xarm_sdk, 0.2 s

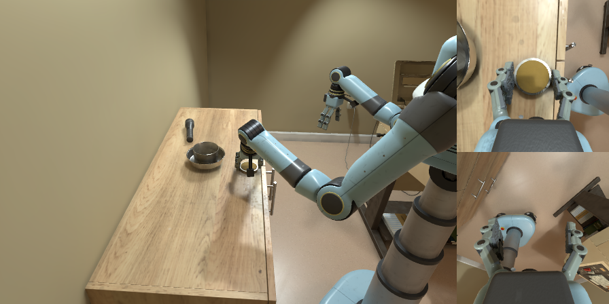R 516 -241 899, 0 0 -100, 0 -100 0, 104. L 555 242 867, 35 -35 -87, -72 -70 -1, 66. Camera -70 900 1482, 64 -56 -52, -66 -75 1
right.set_servo_cartesian([515.7, -241.2, 898.7, 180.0, 0.0, 0.0])
right.set_gripper_position(850)
left.set_servo_cartesian([555.0, 242.1, 867.0, -179.6, -29.9, -45.9])
left.set_gripper_position(535)

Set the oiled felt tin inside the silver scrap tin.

right.set_servo_cartesian([516.0, -241.3, 898.7, 180.0, 0.0, 0.0])
left.set_servo_cartesian([554.1, 241.9, 864.6, -180.2, -29.8, -45.6])
left.set_gripper_position(458)
